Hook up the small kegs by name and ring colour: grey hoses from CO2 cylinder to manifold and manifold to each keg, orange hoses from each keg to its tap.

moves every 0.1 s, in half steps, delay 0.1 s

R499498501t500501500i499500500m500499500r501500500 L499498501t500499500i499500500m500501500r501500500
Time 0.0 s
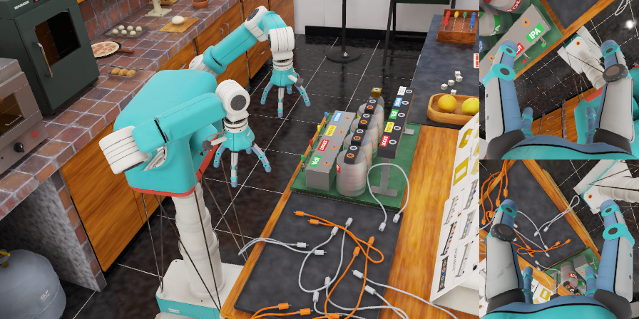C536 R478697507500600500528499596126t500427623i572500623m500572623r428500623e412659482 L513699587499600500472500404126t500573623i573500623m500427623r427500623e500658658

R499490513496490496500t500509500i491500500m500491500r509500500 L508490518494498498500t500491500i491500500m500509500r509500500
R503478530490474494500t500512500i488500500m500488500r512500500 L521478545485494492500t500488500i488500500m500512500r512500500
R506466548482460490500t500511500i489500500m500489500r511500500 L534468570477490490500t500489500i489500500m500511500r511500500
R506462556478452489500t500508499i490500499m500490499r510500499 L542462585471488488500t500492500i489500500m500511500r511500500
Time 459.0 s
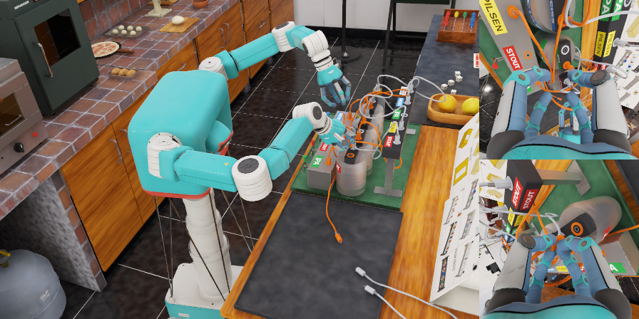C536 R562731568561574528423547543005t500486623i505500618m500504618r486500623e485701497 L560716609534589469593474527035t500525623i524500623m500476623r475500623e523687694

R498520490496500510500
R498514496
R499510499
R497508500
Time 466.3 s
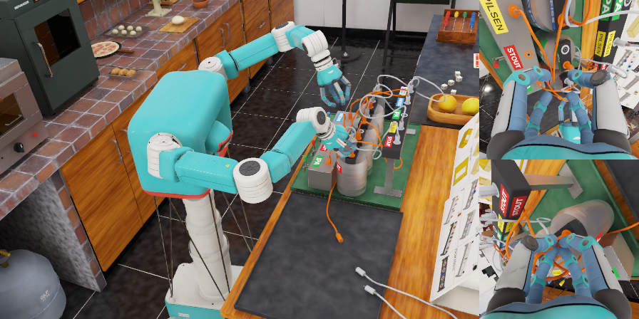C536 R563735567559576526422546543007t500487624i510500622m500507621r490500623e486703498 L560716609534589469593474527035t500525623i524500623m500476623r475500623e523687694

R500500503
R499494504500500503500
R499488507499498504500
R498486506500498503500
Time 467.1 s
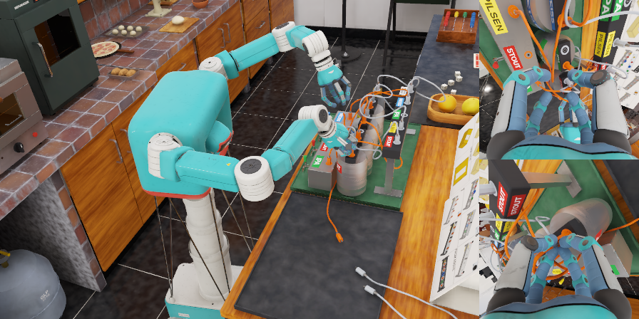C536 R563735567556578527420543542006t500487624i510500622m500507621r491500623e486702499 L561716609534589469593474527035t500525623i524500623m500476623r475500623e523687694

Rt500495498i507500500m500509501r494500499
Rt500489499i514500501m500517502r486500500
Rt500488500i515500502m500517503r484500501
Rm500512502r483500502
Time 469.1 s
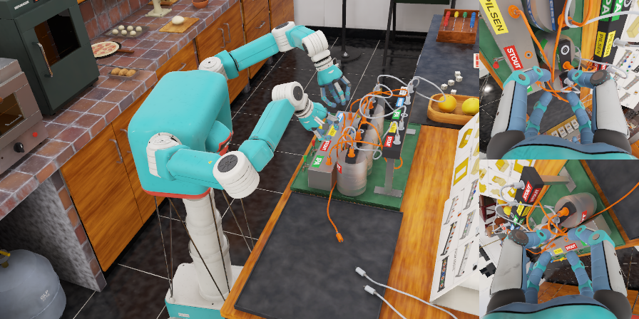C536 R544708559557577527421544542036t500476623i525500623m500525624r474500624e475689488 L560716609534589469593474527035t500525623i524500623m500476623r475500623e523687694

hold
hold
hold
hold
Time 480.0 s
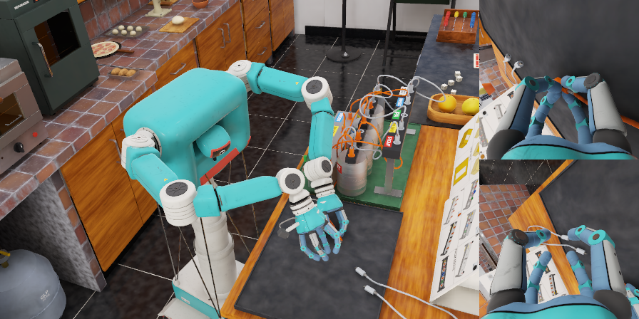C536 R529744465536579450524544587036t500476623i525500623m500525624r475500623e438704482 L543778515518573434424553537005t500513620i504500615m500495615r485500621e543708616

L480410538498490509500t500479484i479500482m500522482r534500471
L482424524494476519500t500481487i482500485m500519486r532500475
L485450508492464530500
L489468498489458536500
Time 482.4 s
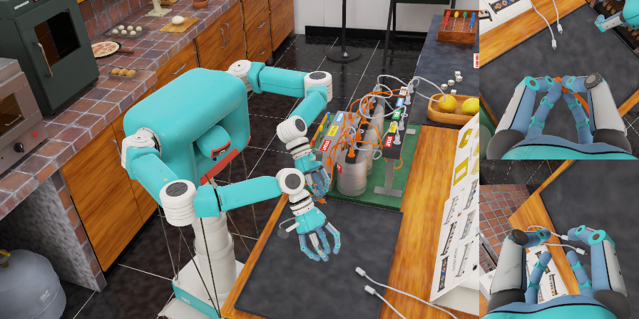C536 R529744465536579450524544587036t500476623i525500623m500525624r475500623e438704482 L531739517529572437464447423005t500513620i505500616m500495615r484500621e544704617

B500500528
R500496503 L500498503t500478485i479500483m500522484r535500473 B500500546
R503496505 B500502555
L502498504 B500504554
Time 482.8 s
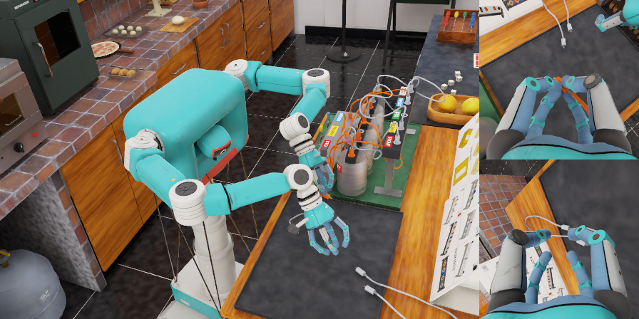C536 R541743475541579454516543589036t500476623i525500623m500525624r475500623e452704483 L538739526535572440471448420005t500513621i504500617m500495616r484500622e542704629

B500506545
B500508529
R496496499 L497496497
R493496499 L494496498
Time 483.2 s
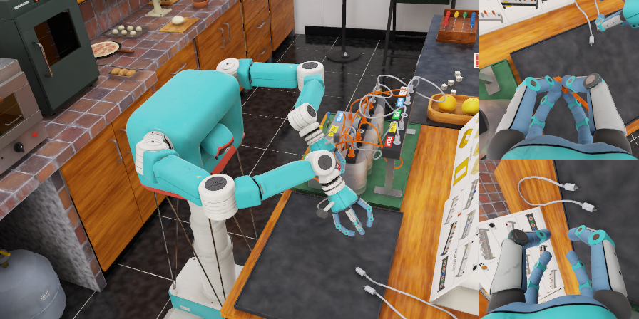C536 R556744487546579459506544590036t500476623i525500623m500525624r475500623e463704485 L547740537541572445481447417005t500513621i504500617m500495616r484500622e539704638

hold
hold
hold
hold
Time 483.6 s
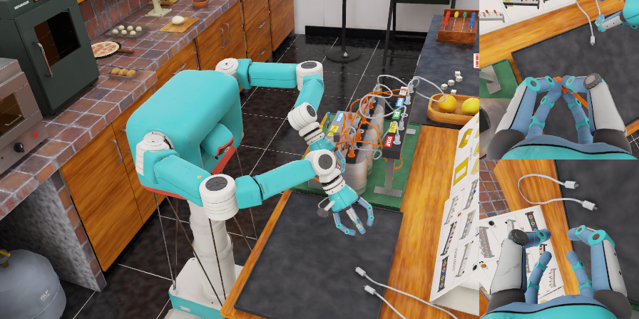C536 R556744487546579459505544590036t500476623i525500623m500525624r475500623e463704484 L547740537542572445481448417005t500513621i504500617m500495616r484500622e539704638

R497496500 L497496500
hold
hold
L495474512 B500500500
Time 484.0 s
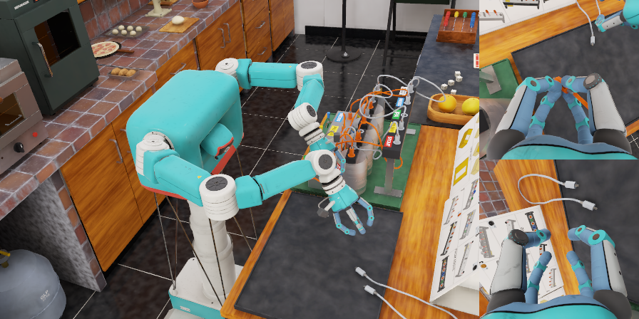C536 R556744487546579459505544590036t500476623i525500623m500525624r475500623e463704484 L547739537542572445481448417005t500513621i504500617m500495616r484500622e539704638

L494448524
L494426537499498501500
L491416546497494503500
L495428560492482512500
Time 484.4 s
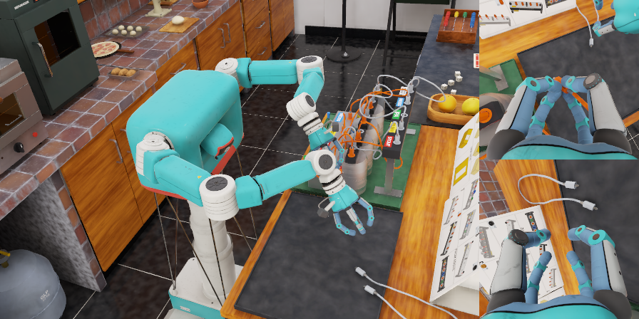C536 R556744487546579459505544590036t500476623i525500623m500525624r475500623e463704484 L546730542542572445481447417005t500513621i504500617m500495616r484500622e540699642

L497450570486468522500
L501470571483458525500
L504480568482456527500
L503488566482456527500
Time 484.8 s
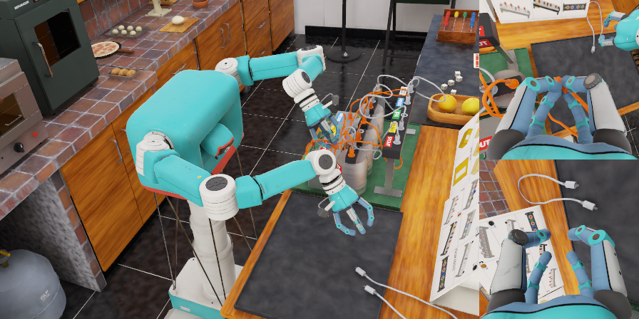C536 R556744487546579459505544590036t500476623i525500623m500525624r475500623e463704484 L546718558544573448512438422005t500513621i504500617m500495616r484500622e542695655

L504494568482456527500
L504502568480454525500
L503508566480454525500e503508548
L504514565482454524500
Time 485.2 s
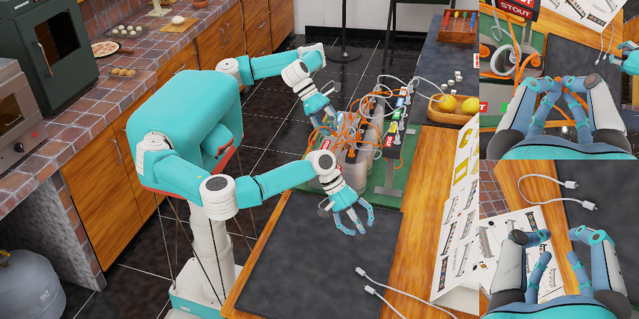C536 R556744487546579459505544590036t500476623i525500623m500525624r475500623e463704484 L547719573546575453548434442005t500513621i504500617m500495616r484500622e544697667

L504518565480456522500
L503526566479454521500
L503532566479454521500
L503534566479454521500
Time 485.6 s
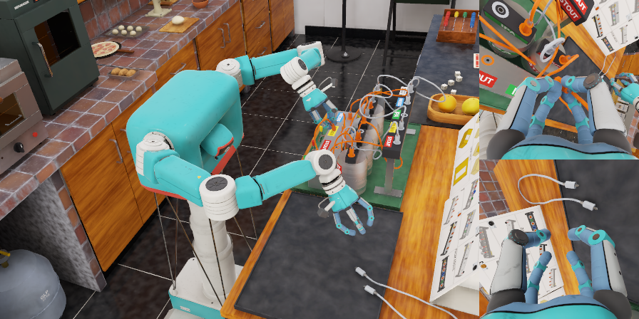C536 R556744487546579459505544590036t500476623i525500623m500525624r475500623e463704484 L549724587549576458574438474005t500513621i504500617m500495616r484500622e544702678

L503536566479454521500
L505540566477454520500
L505546563480456517500
L507562541487468512500
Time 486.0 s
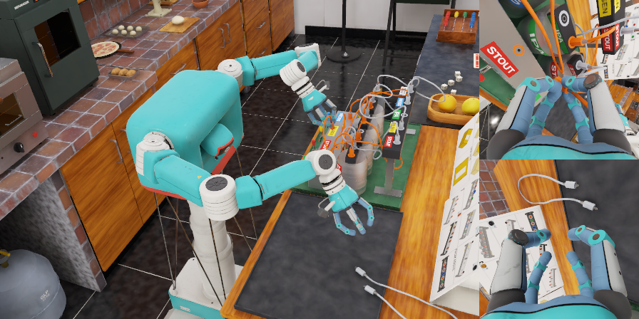C536 R556744487546579459505544590036t500476623i525500623m500525624r475500623e463704484 L550733602551578463586450512005t500513621i504500617m500495616r484500622e541710691

L508574518492484506500
L507568504497494503500e494536513
L504548498
L500522497
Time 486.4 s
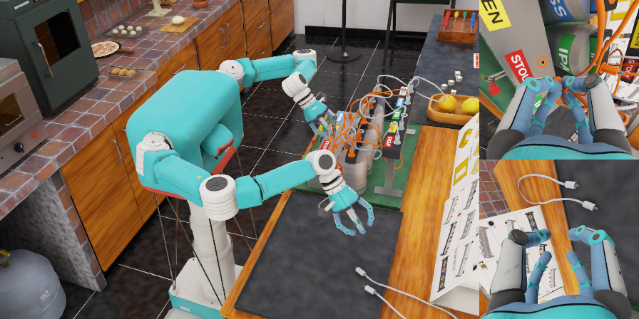C536 R556744487546579459505544590036t500476623i525500623m500525624r475500623e463704484 L552747606551578465586455524005t500513621i504500617m500495616r484500622e540717694

hold
L499498501
hold
L500498503
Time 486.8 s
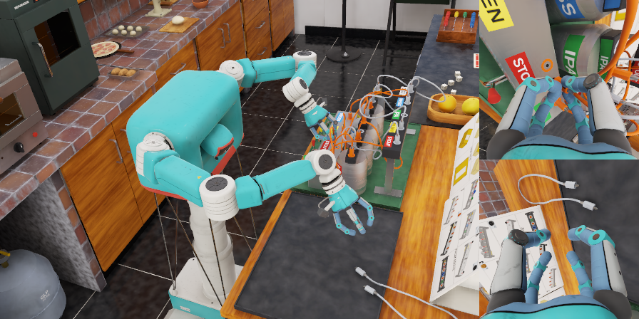C536 R556744487546579459505544590036t500476623i525500623m500525624r475500623e463704484 L552750605551578465586455524005t500513621i504500617m500495616r484500622e539719694

L509508508499500501500
L516520515499500504500
L512520513500500506500
L505514507
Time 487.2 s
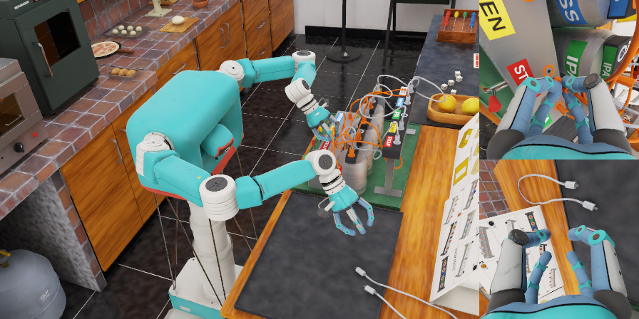C536 R556744487546579459505544590036t500476623i525500623m500525624r475500623e463704484 L554753607550579465587457525005t500513621i504500617m500495616r484500622e538720698

L500510503500500500500
L499510501
L499510501
L499514501t500477483i477500479m500524480r537500468
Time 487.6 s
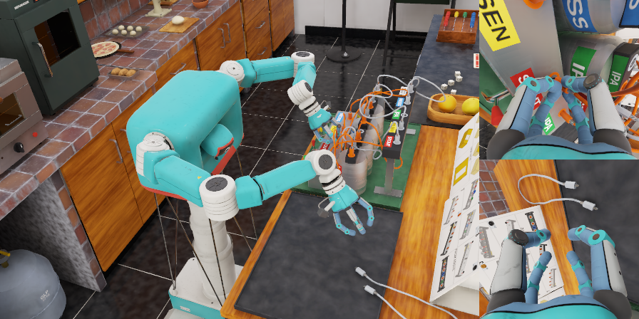C536 R556744487546579459505544590036t500476623i525500623m500525624r475500623e463704484 L555756608549579465587457525005t500513621i504500617m500495616r484500622e538721698

L497514503t500474480i474500475m500527476r540500463
Lt500471476i471500470m500530471r542500457
Lt500470475i470500467m500531468r543500454
hold
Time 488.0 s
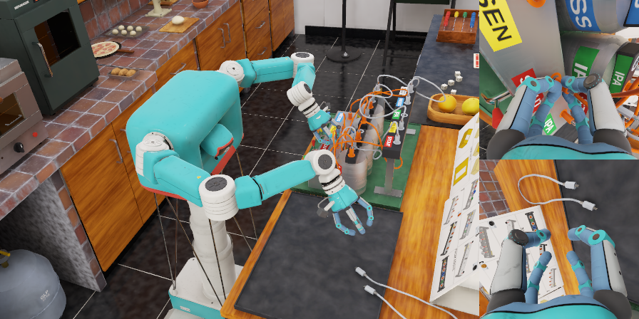C536 R555743487546579459506544590036t500476623i525500623m500525624r475500623e463704484 L555756608550579464587457525005t500513621i504500617m500495616r485500622e537722699

L500510503
L500516503
L500522503
L500528503
L501532501
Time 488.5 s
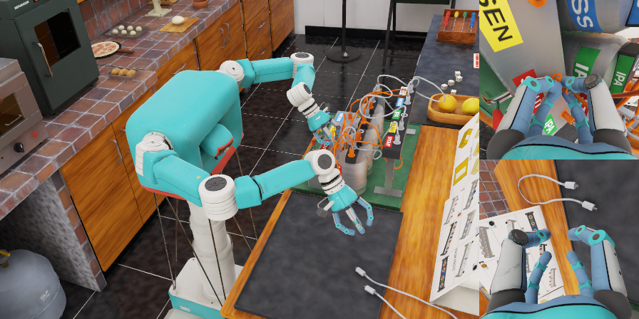C536 R555743487546579459506544590036t500476623i525500623m500525624r475500623e463704484 L555758608550579464586456525004t500512620i504500617m500495616r485500622e537723699

L501526501
hold
L500516500
L500506500
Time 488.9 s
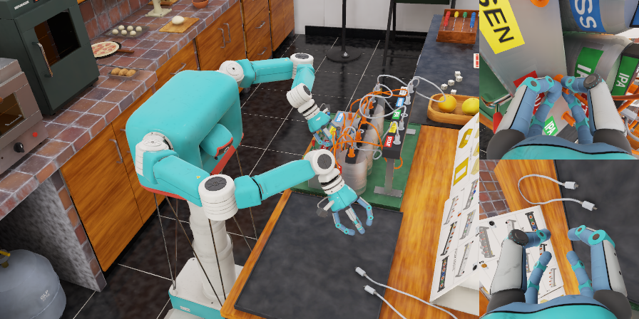C536 R555743487546579459506544590036t500476623i525500623m500525624r475500623e463704484 L555758608551578464586456525004t500513620i504500616m500495616r485500622e537723699

L500500500
L500496500
hold
hold
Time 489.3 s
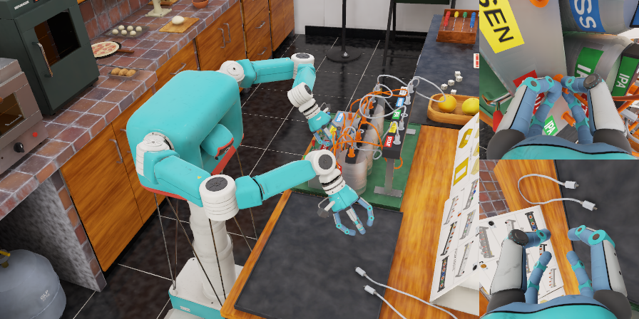C536 R556744487546579459505544590036t500476623i525500623m500525624r475500623e463704484 L555758608549580465587457524004t500512620i504500616m500495616r485500622e537723699

Lt500473478i473500473m500528474r540500461
Lt500477483i478500480m500524480r536500469
Lt500478485i479500482m500522483r534500472
hold
Lt500483490i484500488m500517488r528500481
Lt500494497i494500496m500507496r511500495
Lt500501500i501500500m500499500r499500500
Lt500502500i501500500m500498500r499500500
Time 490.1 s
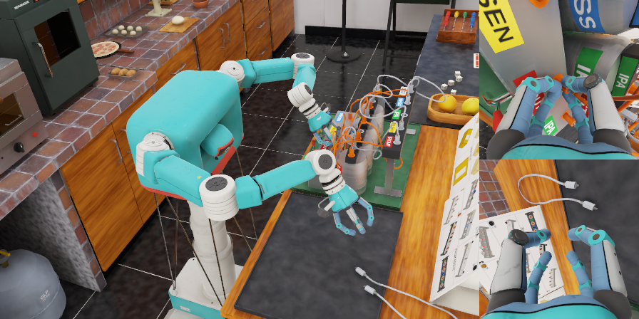C536 R556743487546579459505544590036t500476623i525500623m500525624r475500623e463704484 L555758608549580465587457524006t500514621i506500618m500494617r483500623e537723698

Li500500499r499500499
hold
Lr501500499
Lt500500499i499500499
hold
L499490499
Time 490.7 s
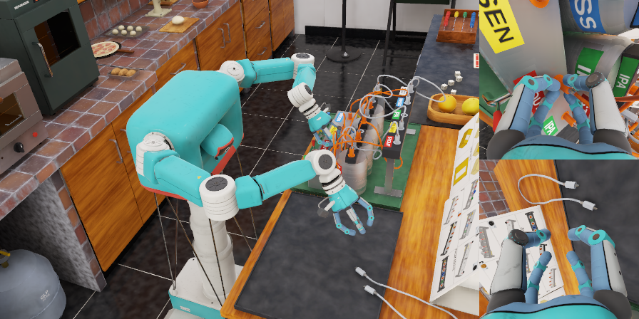C536 R556744487546579459505544590036t500476623i525500623m500525624r475500623e463704484 L555758608549580465587457524011t500516621i508500618m500492617r481500622e537723698

L500484497
L500480497t500499500r502500500
L499482499
L499488499i504500501m500497501r499500500
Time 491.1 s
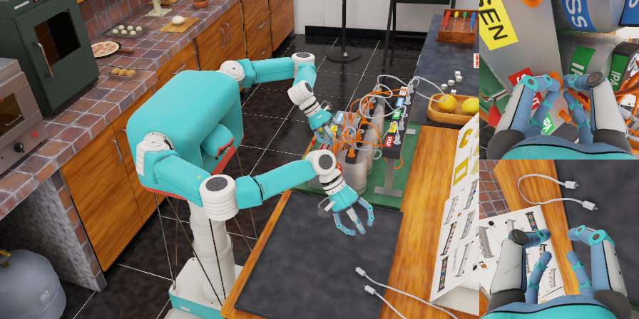C536 R556744487546579459505544590036t500476623i525500623m500525624r475500623e463704484 L555755607549580465587457524011t500516621i508500618m500492617r482500622e538721698

Lt500502502i508500504m500493504r498500501
Lt500503502i509500504m500491505
Lt500504502i508500504m500492504r498500501
Lt500498501i501500503m500498503r503500500
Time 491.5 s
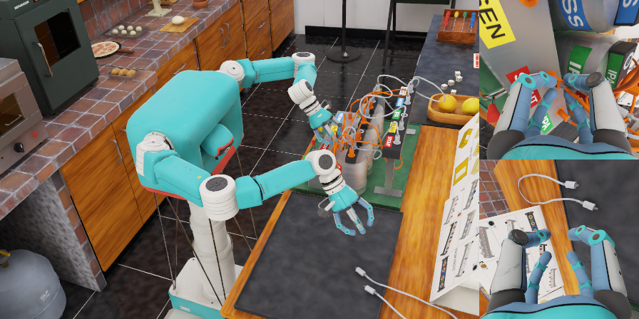C536 R556744487546579459505544590036t500476623i525500623m500525624r475500623e463704484 L555754607549580465587457524019t500518622i515500621m500485621r481500623e538721697

Lt500496501m500501502r505500500
Li497500501m500503501
Lt500495500i495500500m500505500r505500500
Lt500495500i495500500m500506500r505500500
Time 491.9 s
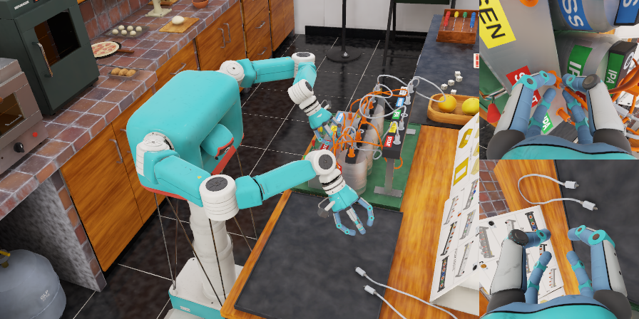C536 R556744487546579459505544590036t500476623i525500623m500525624r475500623e463704484 L555754607549580465587457524015t500514623i514500623m500485623r485500623e538721697

Lt500496498i494500497m500506497r506500497
Lt500486492i481500489m500519489r519500489
Lt500488494i485500492m500515492r515500492
Lt500488494i484500491m500515492r516500491
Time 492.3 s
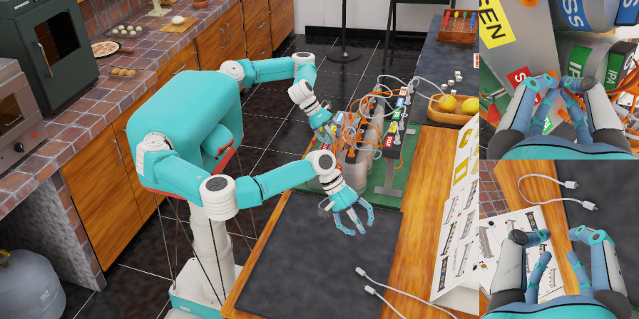C536 R556744487546579459505544590036t500476623i525500623m500525624r475500623e463704484 L555754607549580465587457524007t500511623i509500622m500491622r489500622e538721697

Lt500486492i481500488m500518489r519500488
Li482500489m500517489r518500489
Lt500488493i484500490m500515491r517500490
Lt500489494i485500492m500514492r515500492
Li486500492m500513492
Li487500492r514500492
Li486500491r515500491
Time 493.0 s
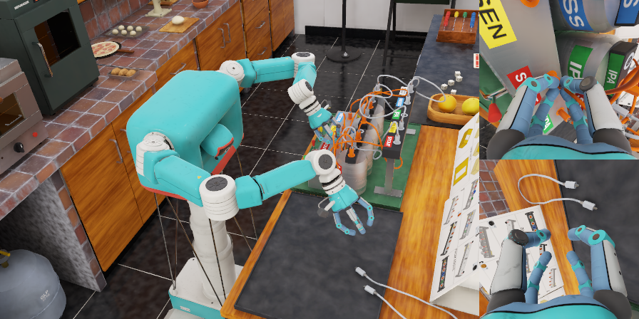C536 R556744487546579459505544590036t500476623i525500623m500525624r475500623e463704484 L555754607549580465587457524006t500511623i509500622m500491622r489500622e538721697

hold
L500498500t500487493i484500490m500515491r517500490
L500504500
L499510501t500488493
L499516501i485500491r516500491
L500522500m500514492e497506503
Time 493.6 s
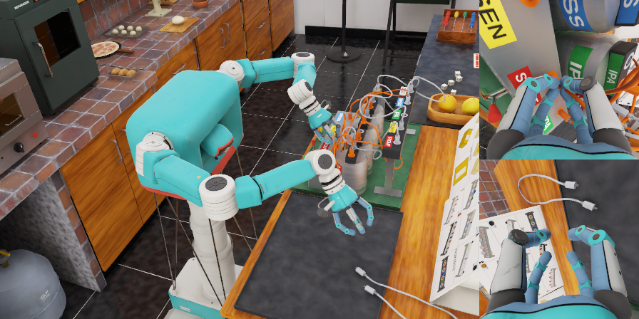C536 R555743487546579459506544590036t500476623i525500623m500525624r475500623e463704484 L555754607550579465587457525006t500511623i509500622m500492622r489500622e538722698

L501528501
L501532501
Lt500486492i484500490m500514491r518500489
L501528501t500490495i491500495m500508496r511500494
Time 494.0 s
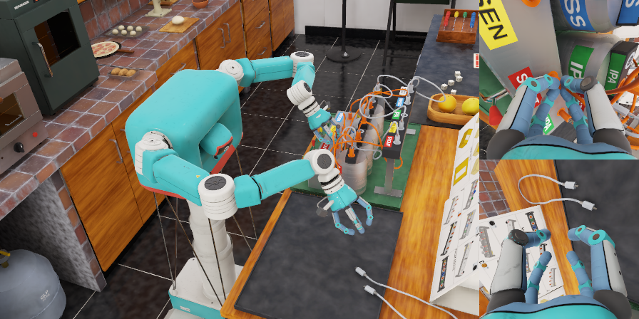C536 R555743487546579459506544590036t500476623i525500623m500525624r475500623e463704484 L555755607551578464586456525006t500512623i508500621m500493621r489500622e537721698

L501514501t500493497i494500498m500504498r507500497
L501500499
L501492499
L500488500i494500497m500505498r509500496
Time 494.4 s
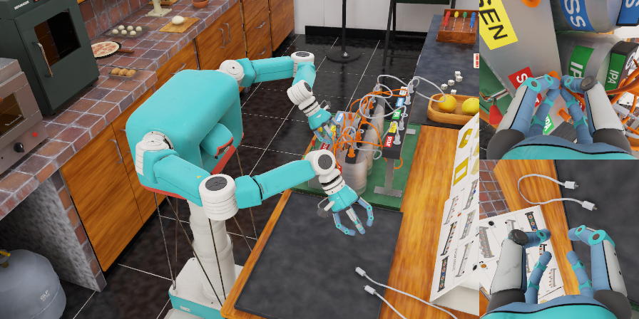C536 R555744487546579459505544590036t500476623i525500623m500525624r475500623e463704484 L555755607550579465587457525006t500512623i508500622m500492621r489500623e538721698

L500488500t500492496i492500496m500507497r510500495
Lt500490495i491500495m500508496r511500494
Li489500494m500510495r513500493
L499490499t500489494i488500493m500511494r514500492
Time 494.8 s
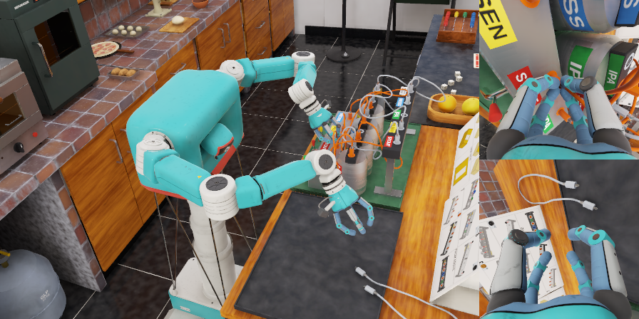C536 R556744487546579459505544590036t500476623i525500623m500525624r475500623e463704484 L555754607549580465587458524006t500512624i508500622m500492622r489500623e538720698

Lt500490495i490500494m500509495r512500493
Lt500491496i492500496m500507496r510500495
Lt500492496i493500496m500506496r509500495
Lt500497497i498500498m500501498r504500497
L500490500t500506499i509500500m500491501r494500499
Lt500512499i516500501m500484502r487500500
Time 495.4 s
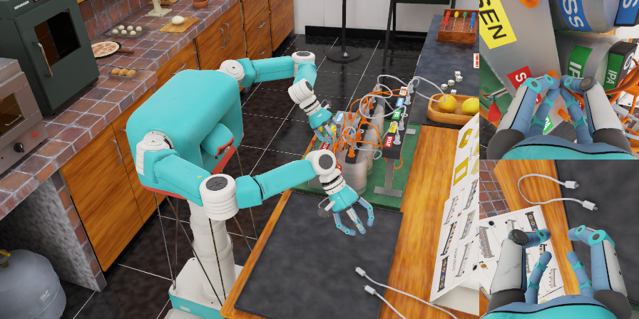C536 R556744487546579459505544590036t500476623i525500623m500525624r475500623e463704484 L555754607549580465587457524009t500513623i510500622m500491621r488500622e538720697

Lt500513500i516500501m500483502r486500501
Lt500508500i511500501m500489501r489500501
Lr495500500
hold
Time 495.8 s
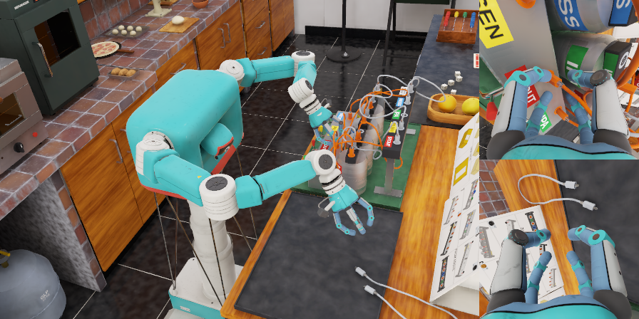C536 R556744487546579459505544590036t500476623i525500623m500525624r475500623e463704484 L556753607549580465587457524035t500525623i524500623m500476623r475500623e538720697

L496498502
L497496500
L499494501
L499494501
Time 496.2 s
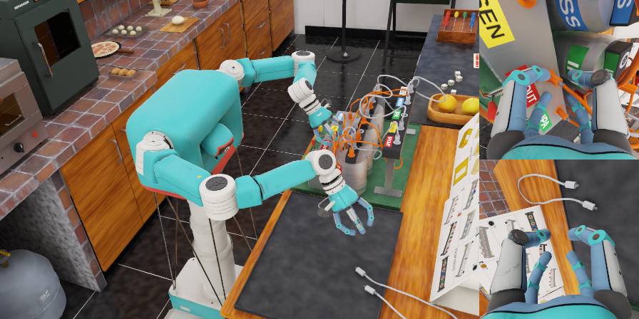C536 R556744487546579459505544590036t500476623i525500623m500525624r475500623e463704484 L555753607549580465587457524036t500525623i525500623m500475623r475500623e538720697

L496490502
L488474508
L475454516
L465428525
